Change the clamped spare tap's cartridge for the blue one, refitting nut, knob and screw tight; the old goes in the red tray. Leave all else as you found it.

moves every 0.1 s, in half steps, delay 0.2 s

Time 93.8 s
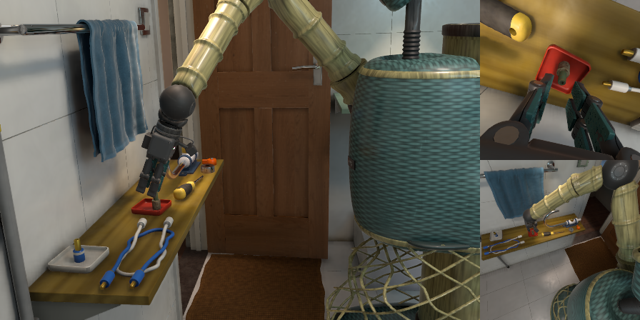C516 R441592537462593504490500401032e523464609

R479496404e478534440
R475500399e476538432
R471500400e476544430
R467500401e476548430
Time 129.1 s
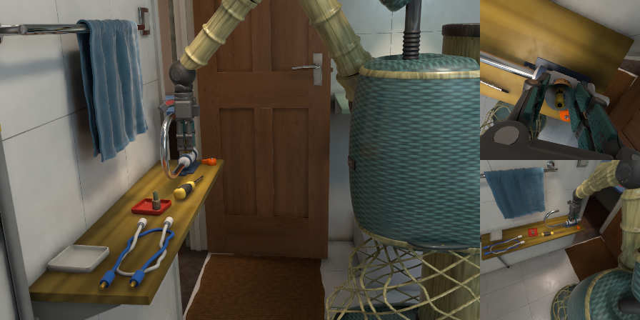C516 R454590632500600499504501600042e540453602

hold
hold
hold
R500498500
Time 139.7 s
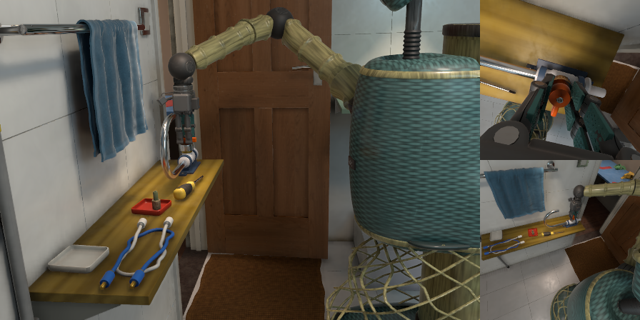C516 R454584633500600500514500599030e539496714

R502506501
R502500501
R502496501
R502494501
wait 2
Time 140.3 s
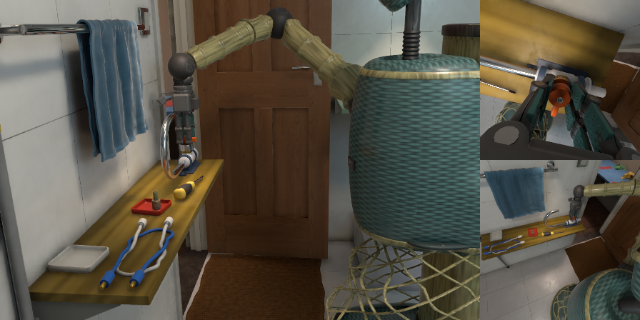C516 R454584633500600500514500599030e539496714

hold
R502500499
R500504500502500499519
hold
R500504500
hold
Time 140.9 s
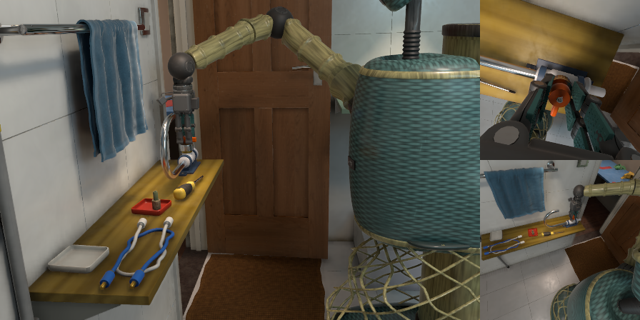C516 R454584633500600500514500599048e539495714

R501498498
R501490498
R501482498
R506470498
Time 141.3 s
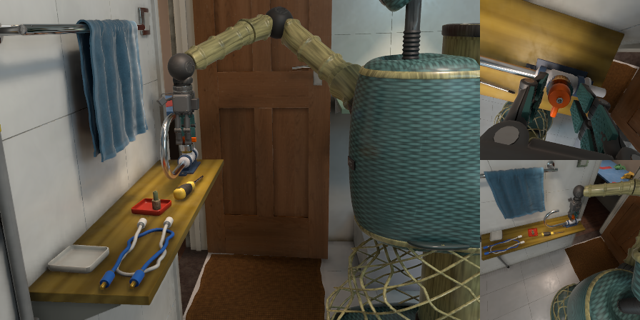C516 R454584633500600500514500599049e539495714

R512464499500502500472
R516474497
R518494497
R512510499e503510510
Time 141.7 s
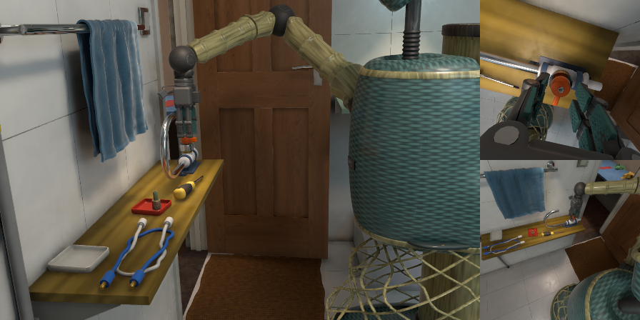C516 R457577633500600500515500599023e542493714

R506516498
R502512499
R501506498
hold
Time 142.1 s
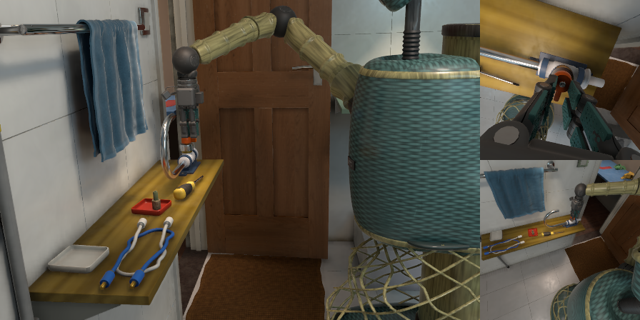C516 R458579632500600500515500599021e542494715

hold
R501502498
R501498498
hold
R500498500500500500480
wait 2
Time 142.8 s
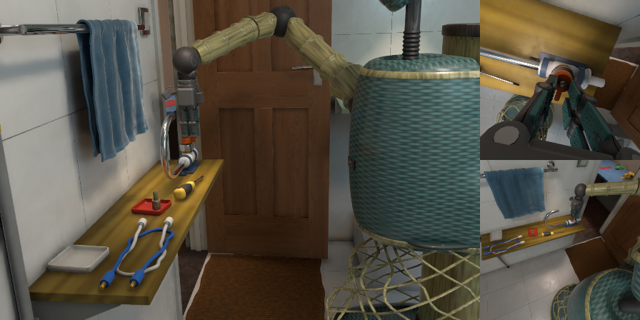C516 R458579632500600500515500599021e542494715

hold
hold
hold
R500500500500504500500
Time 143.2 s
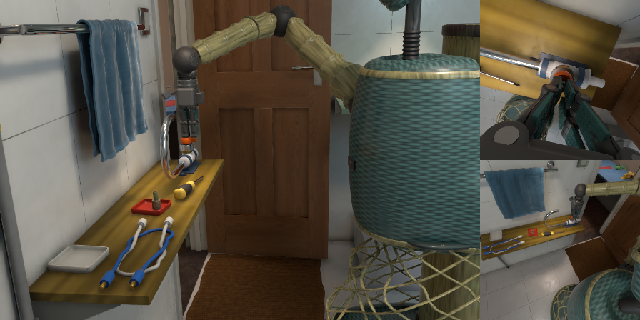C516 R458579632500600500515500599008e542494715

R499500496500522500500
R498500494499548498500
R495500491499576498500
R493500490500596500500e499462467
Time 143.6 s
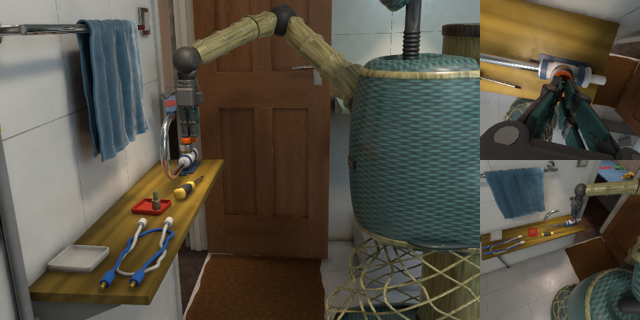C516 R458579632500600500532500595008e542492713

R491500490500606500500e500458463
R490500493500608500500e502452456
R488500495500610500500e502450449
R487500498500610500500e503448445
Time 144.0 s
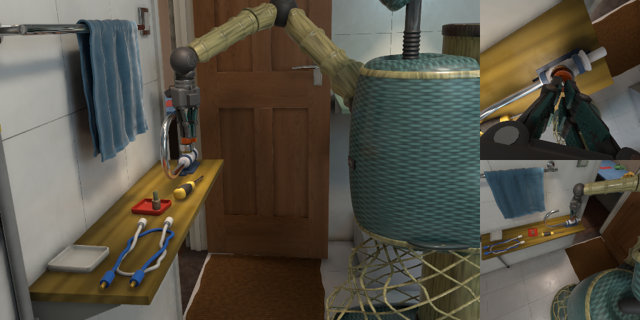C516 R457579629500600500584500554008e542485708

R486500502500612500500e504448443
R487502504500612500500e505448438
R488502508502612499500e506448434
R490502509502612499500e507448429
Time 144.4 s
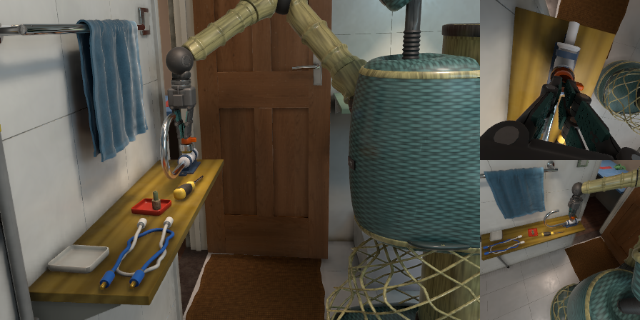C516 R453579629500600499596500472008e543474696

R493502512502614499500e509448424
R496502514502612499500e510450420
R498502515502612499500e509454416
R502500514502614499500
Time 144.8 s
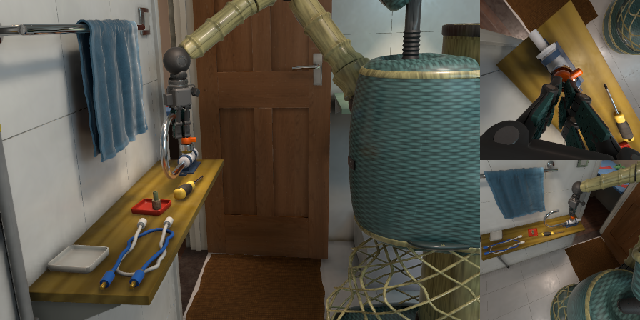C516 R451579631500600500541500409008e544463681

R506500515500612500500
R508500512500610500500
R512500511501610498500e507468400
R513500509501612498500e504474399
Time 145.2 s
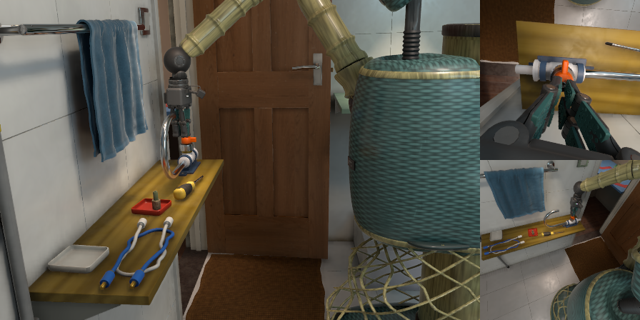C516 R451580634499600499448499415008e547451658

R514500506501612498500e504478393
R516500504501612498500e503484389
R516500499501612498500e500490385
R516500497501612498500e499496382
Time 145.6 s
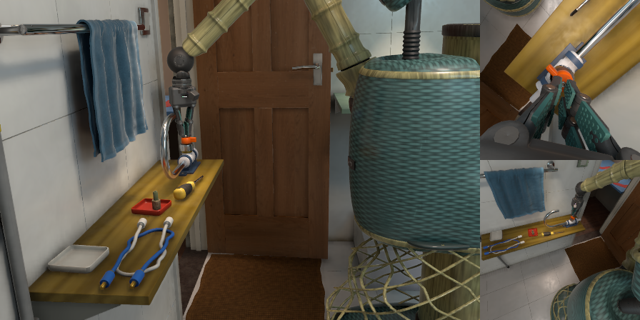C516 R454580636499600499401499484008e549447636

R515498494501612498500e497504382
R512498492501612498500e495512381
R511498488499612498500e491518382
R509498487500610500500e489524384
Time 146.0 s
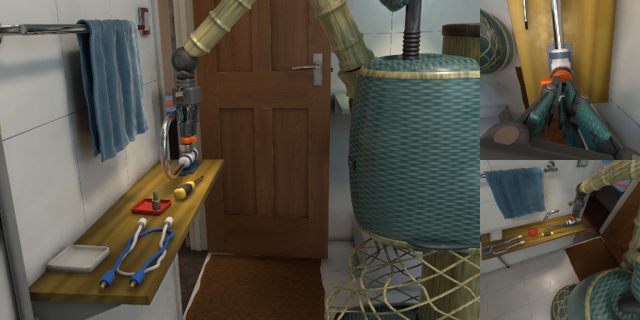C516 R457580635499600500417500556008e549446618

R505498488500592500500e492526409
R502498491500568500500e497512459
R501498496500538500500e501500498
hold
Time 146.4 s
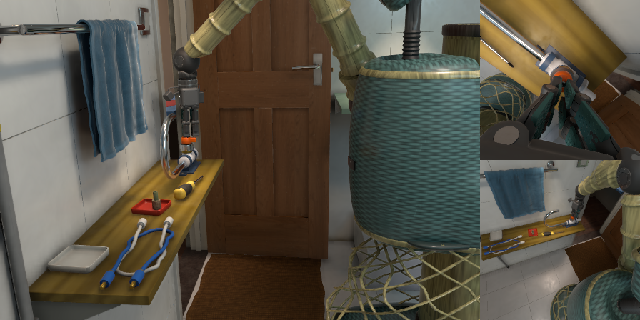C516 R458580633500600500484500599008e547451593

hold
hold
R500498500500498500510
R500498500500500500508
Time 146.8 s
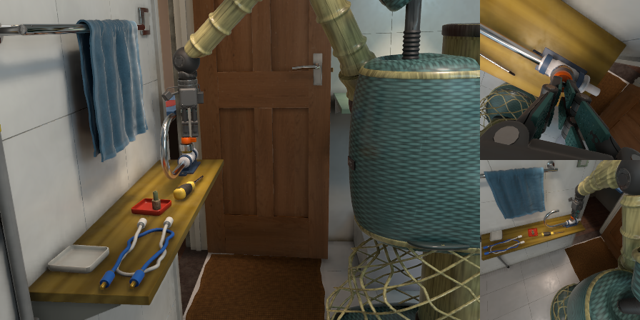C516 R458580632500600500490500599008e547451593

hold
hold
R500498500500490500500
R499494502500468500500
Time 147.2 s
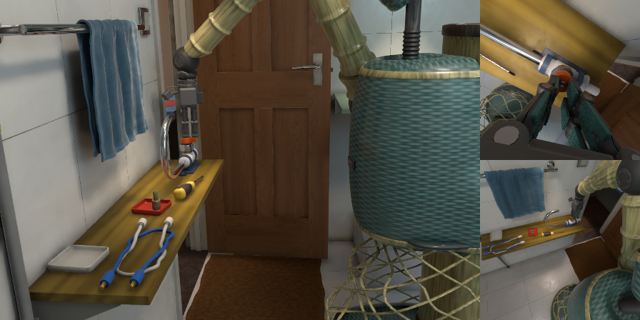C516 R458580632500600500490500599016e548451593

R498492507500442500500
R497492511500414500500e512476590
R493494512502396499500e509478610
R491498511502390499500
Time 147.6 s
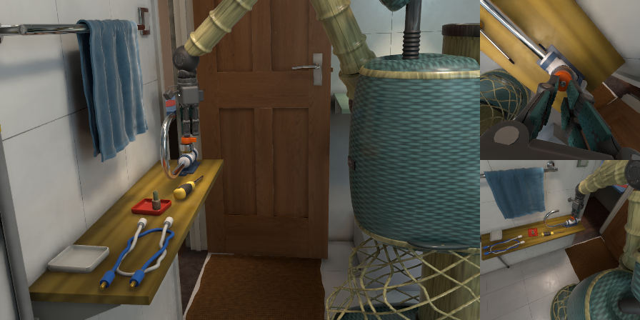C516 R458579633500600500458500591016e549449600

R488500508499388498500
R487502504499386498500
R486502502500388500500e497508613
R487500498500390500500e497514613
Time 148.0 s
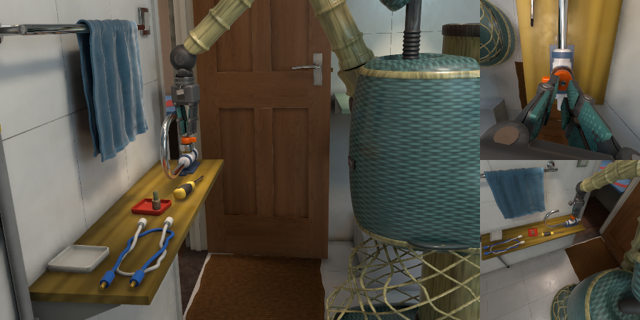C516 R455578636501600500404500528016e550445624

R488500495500390500500e496520607
R490502493500388500500e492526602
R489502491500388500500e491530598
R490500488500390500500e490536595
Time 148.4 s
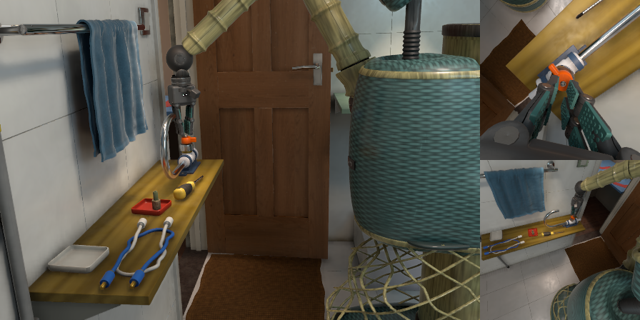C516 R452578635500600500423500436016e549450654

R494500485500390500500e489540591
R498500486500388500500e488542587
R502500485500388500500e488546582
R504502486500388500500e489548576
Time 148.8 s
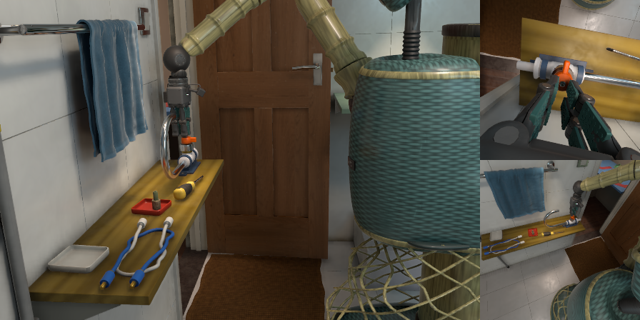C516 R451578632500600500498500400016e546458674

R507502488500388500500e488550572
R509500487500388500500e489552570
R511500488500388500500e490552565
R512502492500388500500e491552561
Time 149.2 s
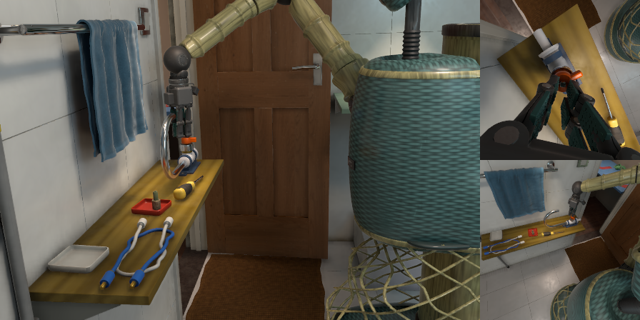C516 R452578630500600500567500425016e544466687

R513502496500390500500e493552556
R515500500500388500500e495554554
R515500502500388500500e496552549
R514502504500392500500e496550545
